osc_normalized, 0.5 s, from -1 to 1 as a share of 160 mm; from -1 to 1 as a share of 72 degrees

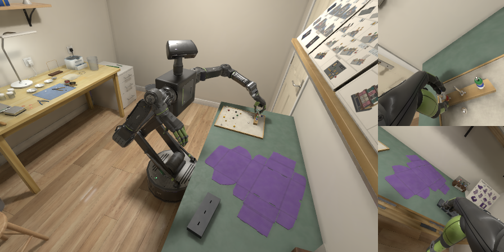R 256 -440 251, 0 0 -100, 100 0 0, 96, tips 15 -12 123, 21 106 124, 4 106 125, -13 107 122, -28 104 102. L 567 373 66, 1 0 -100, -96 -29 -1, 23, tips 15 -28 124, 24 -66 125, 6 -66 125, -10 -40 64, -22 -40 57. Base. Camera 588 -1036 835, -32 73 -60, 89 45 6

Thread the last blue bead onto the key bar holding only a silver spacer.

[0.000, 0.000, 0.000, 0.000, 0.000, 0.000, -1.00, 0.000, 0.000, 0.000, 0.000, 0.000, 0.000, 0.000, 0.000, 0.000, 0.000, 0.000, 0.000, 0.000, 0.000, 0.000, 0.022, 0.013, 0.329, -0.001, -0.001, -0.056, 0.53, 0.000, 0.000, 0.000, 0.000, 0.000, 0.000, 0.000, 0.000, 0.000, 0.000, 0.002, 0.007, 0.005, 0.000, 0.005, 0.000, 0.000, 0.000]
